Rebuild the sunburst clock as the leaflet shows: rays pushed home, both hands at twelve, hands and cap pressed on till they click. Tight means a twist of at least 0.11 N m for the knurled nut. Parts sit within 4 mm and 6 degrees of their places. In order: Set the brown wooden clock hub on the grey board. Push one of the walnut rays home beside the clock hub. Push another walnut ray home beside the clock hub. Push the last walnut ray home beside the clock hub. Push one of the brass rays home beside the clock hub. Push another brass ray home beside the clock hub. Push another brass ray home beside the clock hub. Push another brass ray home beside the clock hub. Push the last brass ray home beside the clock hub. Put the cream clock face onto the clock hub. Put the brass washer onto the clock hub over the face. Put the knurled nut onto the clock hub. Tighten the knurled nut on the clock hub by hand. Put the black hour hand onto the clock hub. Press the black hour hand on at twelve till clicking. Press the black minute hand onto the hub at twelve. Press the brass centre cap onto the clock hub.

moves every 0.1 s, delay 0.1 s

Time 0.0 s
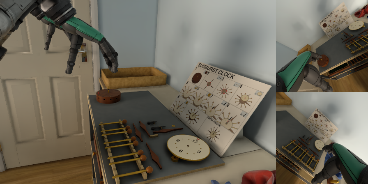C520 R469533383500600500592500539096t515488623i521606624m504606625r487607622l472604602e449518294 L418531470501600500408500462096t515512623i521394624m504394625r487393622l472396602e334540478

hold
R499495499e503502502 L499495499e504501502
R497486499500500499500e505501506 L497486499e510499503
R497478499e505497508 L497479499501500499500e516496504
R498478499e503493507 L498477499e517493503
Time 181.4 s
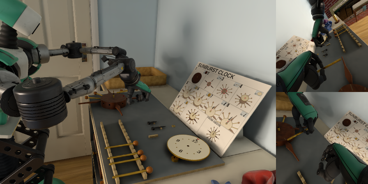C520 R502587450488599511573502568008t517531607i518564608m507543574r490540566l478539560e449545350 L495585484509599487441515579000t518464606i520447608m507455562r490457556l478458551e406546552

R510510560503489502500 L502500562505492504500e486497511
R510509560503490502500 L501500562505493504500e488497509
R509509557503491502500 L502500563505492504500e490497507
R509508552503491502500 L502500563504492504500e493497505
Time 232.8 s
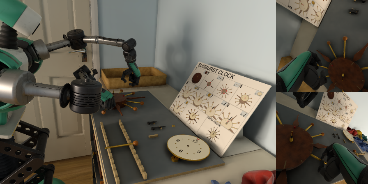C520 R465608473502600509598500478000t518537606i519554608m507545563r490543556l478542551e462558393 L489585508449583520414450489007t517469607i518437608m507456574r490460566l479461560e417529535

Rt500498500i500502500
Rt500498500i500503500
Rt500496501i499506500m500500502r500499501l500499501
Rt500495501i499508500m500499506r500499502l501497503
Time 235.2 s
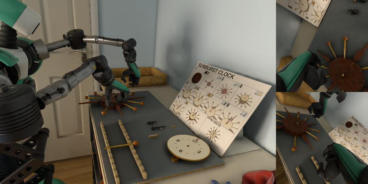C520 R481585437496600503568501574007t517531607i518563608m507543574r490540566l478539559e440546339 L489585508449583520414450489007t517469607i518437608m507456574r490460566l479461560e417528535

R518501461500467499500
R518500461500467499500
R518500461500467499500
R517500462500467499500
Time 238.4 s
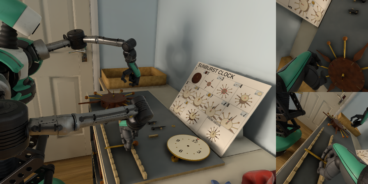C520 R493609402500600500470500595000t517535607i518558608m507543574r490540566l478539559e435553335 L489585508449583520414450489007t517469607i518437608m507456574r490460566l479461560e417529535

Rt500501500i501494500
Rt500502499i500499499
Rt500503500i500500499
R500498499t500503500
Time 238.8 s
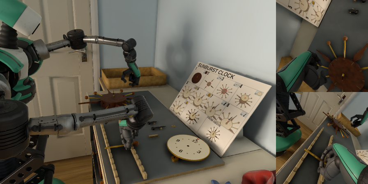C520 R493609402500600500470500595000t517537607i519554609m507543574r490540566l478539559e435553336 L489585508449583519414450489007t517469607i518437608m507456574r490460566l479461560e417529535

R500494500t500500499i500497498
R500488500t500502498i501494497m500500498r500500498l501500498
R500484500t500503497i501493497m500500497r500500497
R500483500t501504497m500500497l501501497
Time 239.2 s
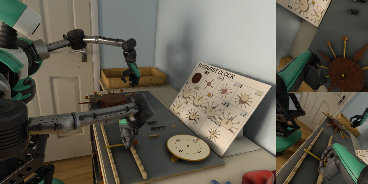C520 R493607402500600500470500595000t517537607i519554608m507544574r490540566l478539559e435553335 L489585508448583520414450489007t517469607i518437608m507456574r490460566l479461560e417529535

R500483501t501505497m500500497r500500497l501501497
R500487501m500500497r500500497
Ri501496498m500500497l500500498
Rm500500497r500500497l500500498
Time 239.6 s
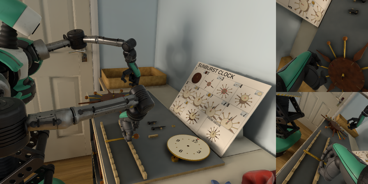C520 R494600402500600500470500595000t517536607i519553608m507544569r490540561l479540555e435552335 L489585508449583520414450489007t517469607i518437608m507456574r490460566l479461560e417529535

hold
Rm500500497r500501497l500501498
hold
Rm500500497r500501498l500501498
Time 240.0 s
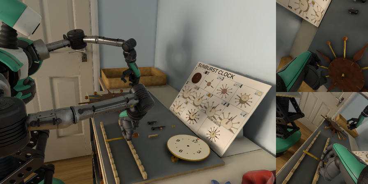C520 R494600402500600500470500595000t517536606i519554608m507544565r490541558l479541552e435552335 L489585508449583520414450489007t517469607i518437608m507456574r490460566l479461560e417529535

hold
hold
R496499505500506500500m500501499r499501499l500501499
R491499511500512500500
R486499518500521500500
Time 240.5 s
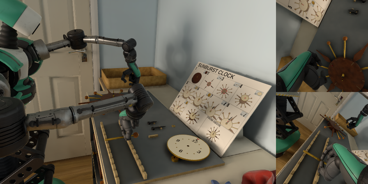C520 R493600403500600500475500597000t517536606i519554608m507544563r490542557l478542551e434552335 L489585508448583520414450489007t517469607i518437608m507456574r490460566l479461560e417529535

R482499525500527500500r500502499
R479499529501531501500
R477500530501533501500
R477500530501534501500
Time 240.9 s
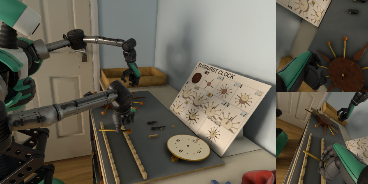C520 R486600414498600500512500599000t517536606i519554608m507545563r490543556l478542551e428551331 L489585508448583520414450489007t517469607i518437608m507456574r490460566l479461560e417529535

R477500531500534501500
R477499532500534501500
R477499532501534501500e512499508
R477499532501534501500
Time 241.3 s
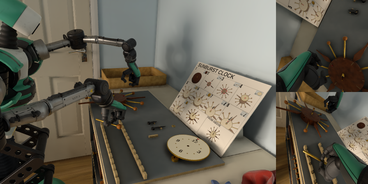C520 R476600426497600501556501583000t517536606i519554608m507545563r490543556l478542551e426551329 L489585508448583520414450489007t517469607i518437608m507456574r490460566l479461560e417529535

R478499531501534500500
R478500531501534500500
R478499531501535500500
R478499531501535499500e547507555
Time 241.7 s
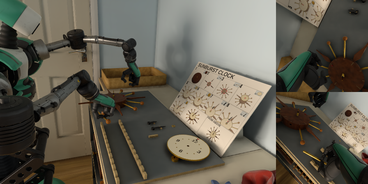C520 R466601441497600505591501542000t517536606i519554608m507545563r490543556l478542551e442553342 L489585508449583520414450489007t517469607i518437608m507456574r490460566l479461560e417529535

R477499532501534499500e545507566
R477499532501534499500e540508575
R476499532501534500500e532504581
R476500531501534500500e523493583
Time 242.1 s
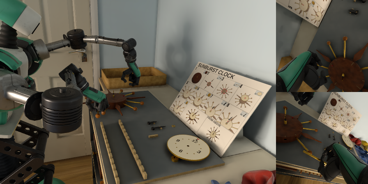C520 R459600452501600508600499502000t517536606i519554608m507545563r490543556l478542551e455555362 L489585508449583520414450489007t517469607i518437608m507456574r490460566l479461560e417528534

R477500531500534500500e514479582
R478500531500534500500e504466579
R478500530500534500500e495464572
R481503526501530500500e490475558
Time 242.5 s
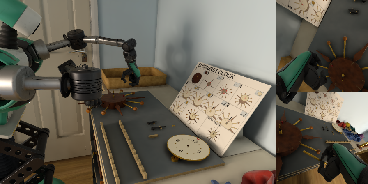C520 R450601465505600508590499456000t517536606i519554609m507545563r490543556l478542551e463548394 L489585508448583520414450489007t517469607i518437608m507456574r490460566l479461560e417529535

R485509520501523500500e490489542
R491515511501513500500e493494525
R496515505e495492513
R499510501e498493504
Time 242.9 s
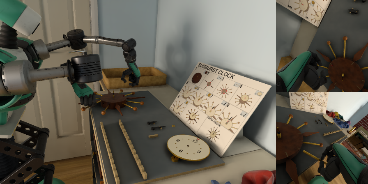C520 R445605472507599507574499433000t517536606i519554609m507545563r490543556l478542551e459541413 L489585508448583520414450489007t517469607i518437608m507456574r490460566l479461560e417529534

R500503500500500501500
hold
hold
hold
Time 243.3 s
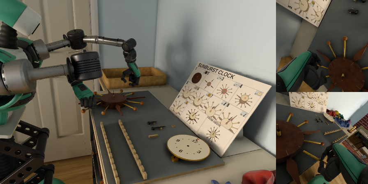C520 R445607472506600507574500433000t517536606i519554609m507545563r490543556l478542551e459539414 L489585508449583520414450489007t517469607i518437608m507456574r490460566l479461560e417529535

hold
R500500501498501501500e499498503
R501501502497503503500e497495506
R502502503496504504500
R502501503496504503500e496494508
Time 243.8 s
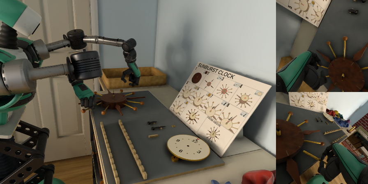C520 R445607473504600504572500431000t517536606i519554609m507545563r490543556l478542551e458538416 L489585508449583520414450489007t517469607i518437608m507456574r490460566l479461560e417528535

R502501504e496491507
R504499505e496490506
Re498494502
hold
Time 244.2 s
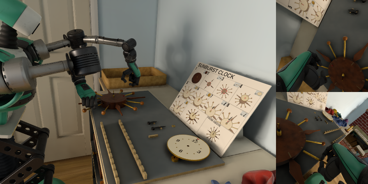C520 R446608474502600501570499429000t517536606i519554609m507545563r490543556l478542551e457536418 L489585508449583520414450489007t517469607i518437608m507456574r490460566l479461560e417528535

hold
R500500500
hold
hold
R501500502500500501500e499497501
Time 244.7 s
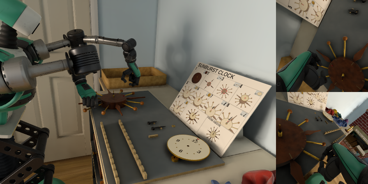C520 R446607474502600501571500429000t517536606i519554609m507545563r490543556l478542551e457535418 L489585508448583520414450489007t517469607i518437608m507456574r490460566l479461560e417528535

R502500504e497493504
R504499506e496491505
R505499507e496492505
R507499508e496495506
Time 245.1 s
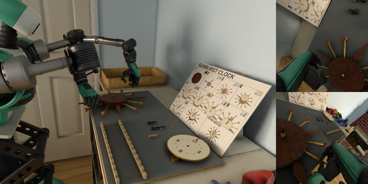C520 R447608476501600501571500429000t517536606i519554609m507545563r490543556l478542551e456533419 L489585508448583520414450489007t517469607i518437608m507456574r490460566l479461560e417529535

R508500509
R507500508
R505500506
hold
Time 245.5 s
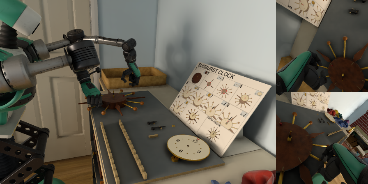C520 R450608480501600501570500429000t517536606i519554609m507545563r490543556l478542551e455532421 L489585508448583520414450489007t517469607i518437608m507456574r490460566l479461560e417529535

R501499501
hold
hold
hold
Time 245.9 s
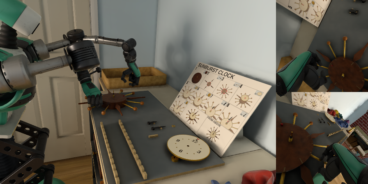C520 R451608480501600501571500429000t517536606i519554609m507545563r490543556l478542551e455532422 L489585508449583520414450489007t517469607i518437608m507456574r490460566l479461560e417528535

Rt501503499i500498499
Rt501500500i500499500
Rt500499500i500501500
Rt500498500i500502500
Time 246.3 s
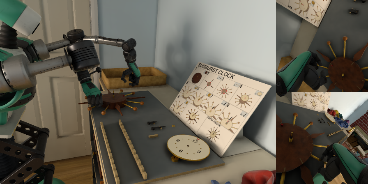C520 R451607480501600501571500429000t517536606i519554609m507545563r490543556l478542551e455532422 L489585508449583520414450489007t517469607i518437608m507456574r490460566l479461560e417528535

Rt500497500i500503500
Rt500493500i499509499m500499504r500498504l500498503
Rt500495500m500500506l500499503
Rt500498500r500498507l501498506
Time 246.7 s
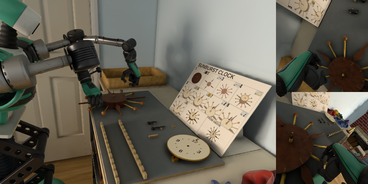C520 R451607480501600501571500429007t517531606i518561608m507544566r490542558l478541553e455532422 L489585508449583520414450489007t517469607i518437608m507456574r490460566l479461560e417528535

Rm499500506r500500504l500500504
Rm499499505r500500504
R500496500r500500502l500500502
R500489500m500500502r500500502
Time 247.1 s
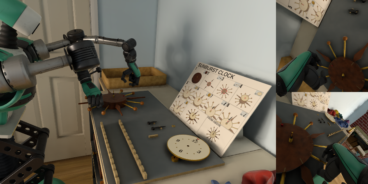C520 R451607480501600501571500429007t517531606i518564608m506543573r490541563l478540557e455532422 L489585508449583520414450489007t517469607i518437608m507456574r490460566l479461560e417529535

R500484500r500500502
R500484500m500500501l501500501e497488499
R499488500r500499501e496488501
Rr500499501e497493502
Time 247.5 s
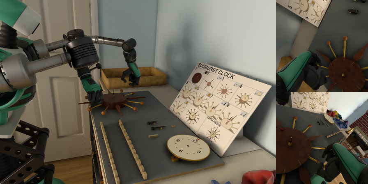C520 R451602480501600501571500429007t517531606i518564608m506543574r490541565l478540558e454529421 L489585508448583520414450489007t517469607i518437608m507456574r490460566l479461560e417528535

Rl500499501
hold
hold
R500491500t500494501i499505500e496488500 Lt500505500i500495500
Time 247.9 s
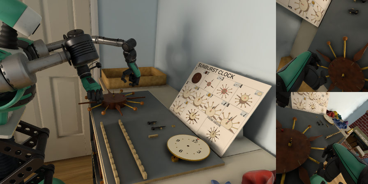C520 R451601480501600501571500429007t517531606i518564608m506543574r490540566l478539559e454527421 L489585508449583520414450489007t517469607i518437608m507456574r490460566l479461560e417529535

R501481500t499489501i498511500e492477498 Lt499511501i499489500
R505468498t498484504i497515502e495477491 Lt498514502i498485501
R511462494501497500500t497484509i498517510e502485480 Lt497516508i497483509
R526470486504487499500t498485514i499515517 Lt498515514i498482517
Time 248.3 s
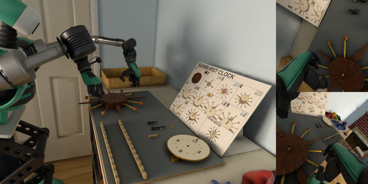C520 R452592480501600501571500429026t516518609i516576609m506543574r490540566l478539559e452521420 L489585508449583519414450489025t516481608i516425609m507456574r490460566l479461560e417528534

R541485478507477497500t502482514i500517514 Lt500517515i500485515
R552493472509472496500t501481509i500517507 Lt501520509i500485507
R553498470509470496500t502483503i500515500 L500499498499500499500t502517503i501488501
R554500470509470496500t499490499e502511421 L502499494497497497500t500511499i500489498
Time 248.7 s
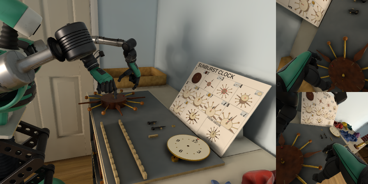C520 R472586469503599514592503460064t516493625i515602625m506543574r490540566l478539559e456519391 L489585508449584519414450489062t516506624i515401625m507456574r490460566l479461560e417529535

R555501470509470496500t499494499e495517422 L505499488495493494500t499506499
R556501470510470497500e488521426 L509499479491488489500t499503499
R557502470510471499500 L512500472488484486500
R556503471510471502500 L514501468486481484500
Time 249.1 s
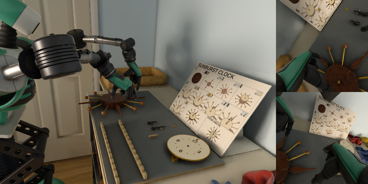C520 R493586458498596527600502501071t515488623i515605624m506543574r490540566l478539559e452527361 L492585500459591502410460481071t515512623i515395624m507456574r490460566l479461560e416529536

R556502471510472503500 L516499466486480483500
R554501473510473503500 L514500467487481482500e495499506
R551500474509475503500 L512500468489482482500e498497502
R549500477509476503500e509528507 L512500469490482482500e499497500
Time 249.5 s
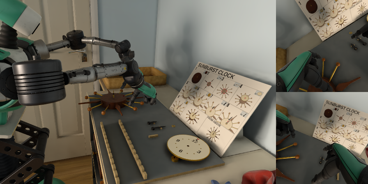C520 R514586447481592534592504539072t515488623i515605624m506543574r490540566l478539559e449536352 L499585485484596477410476463071t515512623i515395624m507456574r490460566l479461560e415529538

R548502478509477503500e515534518 L512500468491482482500e502497495
R543507479508478503500 L512501468492482481500
R531515485506483501500 L513503467492482480500
R518522491504490500500 L512506468492482480500
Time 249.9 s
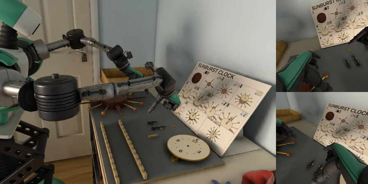C520 R530587439468587537578502563072t515488623i515605624m506543574r490540566l478539559e455546359 L504586473512593466417491446072t515512623i515395624m507456574r490460566l479461560e416528536

R508524496502496500500 L508515475494486485500
R503518498 L505522484497492492500
R500510500 L503522493499497497500e507508491
L501518498
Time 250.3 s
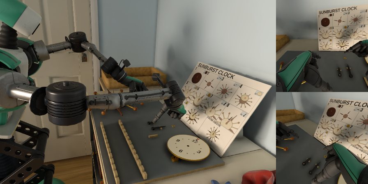C520 R533596437466586537574500567072t515488623i515605624m506543574r490540566l478539559e457552365 L508593464533587463426500433072t515512623i515395624m507456574r490460566l479461560e421533529

L499509500
hold
hold
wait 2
B501496500
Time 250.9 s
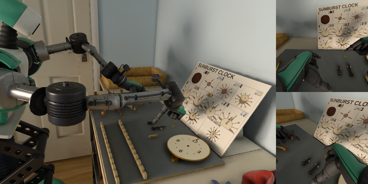C520 R533596437466586537574500567072t515488623i515605624m506543574r490540566l478539559e457552365 L508595463533587463426500433072t515512623i515395624m507456574r490460566l479461560e421533529

B503486500
B506473500
L502501496500500500500 B510460500
L502501496 B513450500
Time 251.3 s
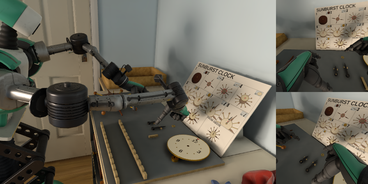C520 R536595432466587537574500567072t515488623i515605624m506543574r490540566l478539559e460552360 L511595458534586463426500433072t515512623i515395624m507456574r490460566l479461560e424533525

B514442500
B515438500
B515436500
B515438500
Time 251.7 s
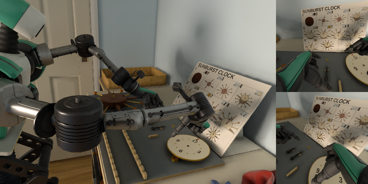C520 R551596407466587537574500567072t515488623i515605624m506543574r490540566l478539559e475552335 L526595433534586463426500433072t515512623i515395624m507456574r490460566l479461560e439533499

B513443500
B512452500
B509464500
B506477500
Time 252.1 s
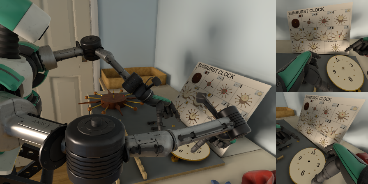C520 R561596390466586537574500567072t515488623i515605624m506543574r490540566l478539559e484552320 L536596416533587463426500433072t515512623i515395624m507456574r490460566l479461560e448533484

hold
hold
hold
hold
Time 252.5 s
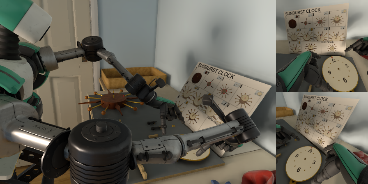C520 R563596387466586537574500567072t515488623i515605624m506543574r490540566l478539559e487552315 L538595414534586463426500433072t515512623i515395624m507456574r490460566l479461560e451533479

hold
hold
hold
hold
